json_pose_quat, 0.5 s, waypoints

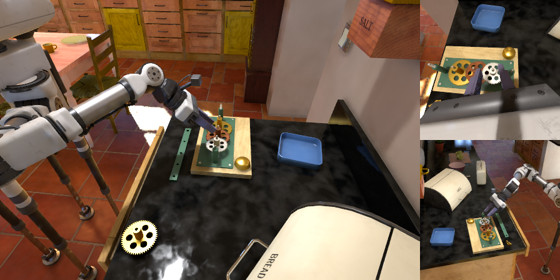R 772 112 128, 67 25 -70, 43 -90 10, 36. Base. Camera 943 -419 546, -23 72 -65, 95 31 0
{"arm": {"position": [0.772, 0.112, 0.128], "rotation": [0.042, -0.893, -0.223, -0.388], "gripper": 0.036}, "base": [0.000, 0.000, 0.000]}

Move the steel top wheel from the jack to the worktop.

{"arm": {"position": [0.790, 0.114, 0.135], "rotation": [0.046, -0.889, -0.094, -0.445]}}
